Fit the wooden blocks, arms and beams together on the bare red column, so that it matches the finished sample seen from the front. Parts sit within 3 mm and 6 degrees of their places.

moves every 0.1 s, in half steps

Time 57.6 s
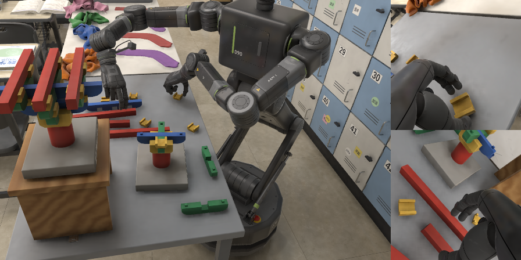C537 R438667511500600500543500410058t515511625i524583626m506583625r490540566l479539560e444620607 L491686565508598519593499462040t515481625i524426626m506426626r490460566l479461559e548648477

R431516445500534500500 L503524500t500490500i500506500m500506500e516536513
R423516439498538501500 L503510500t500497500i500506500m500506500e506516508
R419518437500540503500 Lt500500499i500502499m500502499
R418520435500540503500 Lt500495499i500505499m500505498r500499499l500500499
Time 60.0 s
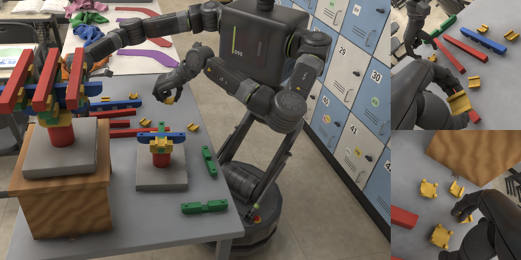C537 R410680490500600500500500400058t515511625i524583626m506583625r490540566l479539560e444626583 L485654500502598521600500491029t515477624i523432626m506432625r490457556l478458551e571628446

L492452390500486500500
L492454390500486500500
L492456393498486501500
L491464395498486501500
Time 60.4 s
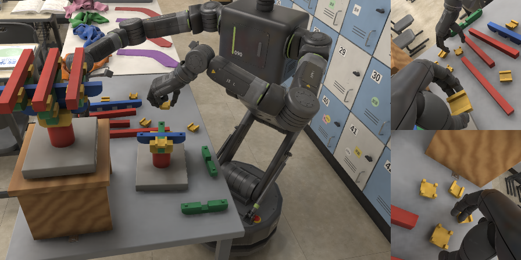C537 R410680490500600500500500400058t515511625i524583626m506583625r490540566l479539560e444626583 L482646479499598521600500500029t515477624i523432626m506432625r490457556l478458551e577622442

L493478407500486500500
L496498423500488500500
L499518452
L501528476498496501500
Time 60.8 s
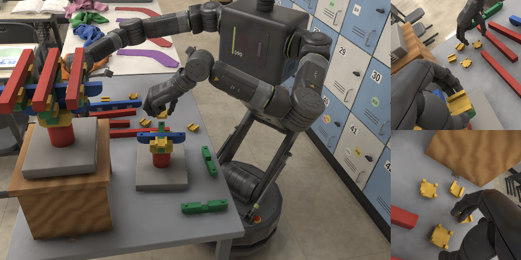C537 R410680490500600500500500400058t515511625i524583626m506583625r490540566l479539560e444626583 L481646466498598521600500507029t515477624i523432626m506432625r490457556l478458551e580622441

L503522495
hold
L503498500
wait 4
R504496499
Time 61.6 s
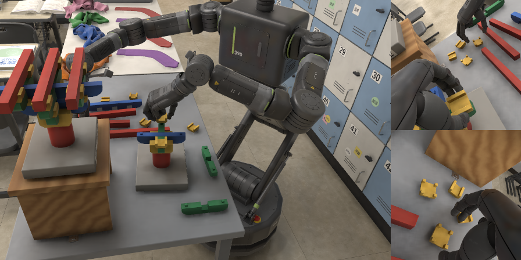C537 R411680490500600500500500400058t515511625i524583626m506583625r490540566l479539560e444626583 L481649465498598520600501507029t515477624i523432626m506432625r490457556l478458551e581623441

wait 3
L501502502501502502500
L501506502505504503500
L503508500
L504508499
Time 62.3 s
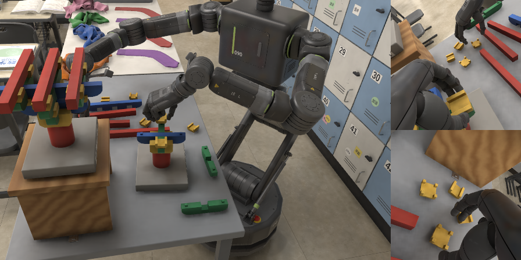C537 R411680490500600500500500400058t515511625i524583626m506583625r490540566l479539560e444626583 L481649466497597522600502506029t515477624i523432626m506432625r490457556l478458551e581625441

L503506500
L503506500
L501504502
L500502500500498500500
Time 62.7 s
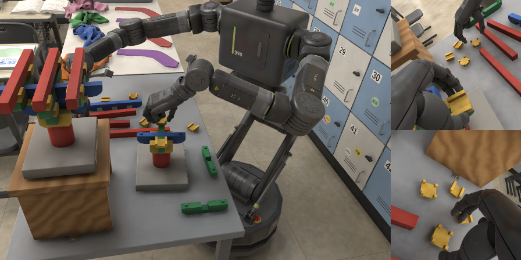C537 R411680490500600500500500400058t515511625i524583626m506583625r490540566l479539560e444626583 L481651465497597523600502506029t515477624i523432626m506432625r490457556l478458551e581626441

hold
hold
hold
R503518500t500505500i499495500m500494500 L503498500t501493499i500504499m500503499
